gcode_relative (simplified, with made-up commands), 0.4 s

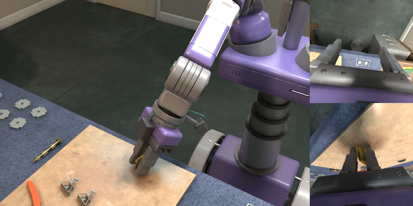R 697 -140 926, 40 -26 -88, 54 84 0, 24. L 399 83 1171, 0 0 -100, 0 100 0, 94. Camera 1093 144 1493, -66 -41 -63, -53 85 0

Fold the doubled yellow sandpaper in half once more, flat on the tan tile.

T1 G91 G1 X0.5 Y-0.8 Z1.8 A0.0 B0.0 C0.0 S23.6
